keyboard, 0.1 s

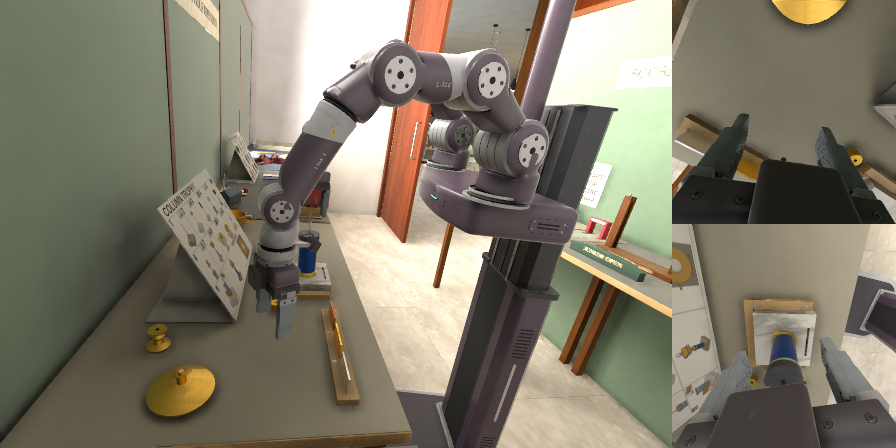R -48 287 899, 0 100 -1, 93 1 36, 78. L -77 384 528, 0 100 1, -58 0 81, 76. Base. Camera 484, 4 33 94, 99 -11 0

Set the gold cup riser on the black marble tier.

R> a4 r1 w23 q3
